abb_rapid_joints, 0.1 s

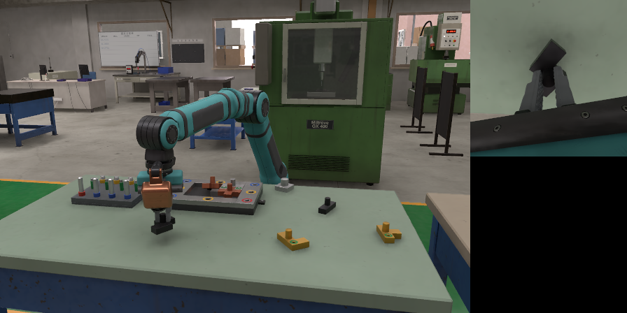R joints 5 29 65 0 86 -31, 942 -80 914, 0 0 -100, -44 90 0, 16. Camera 1772 459 1331, -90 -36 -26, -37 93 -1
MoveAbsJ [5.2,29.1,64.9,0.0,85.6,-31.4], vmax, fine, tool0;
g_MoveTo 16.5;

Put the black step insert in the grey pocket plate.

MoveAbsJ [5.3,22.8,72.2,0.0,84.7,-20.1], vmax, fine, tool0;
g_MoveTo 10.7;
